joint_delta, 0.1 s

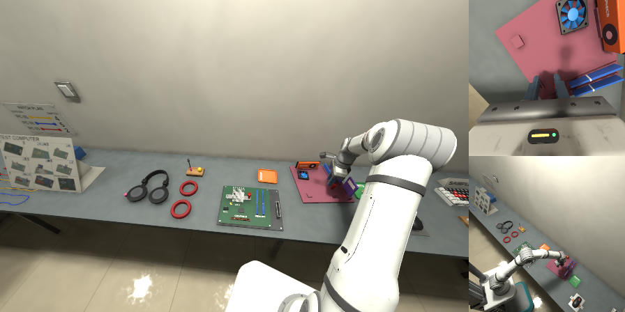R joints 6 43 88 0 49 -100, 659 -60 95, 0 1 -100, 100 6 0, 29. Torso joints 518. Head 24 43. Camera -1 184 735, 67 30 -68, 41 -91 0

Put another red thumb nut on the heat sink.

R522527452493518325500
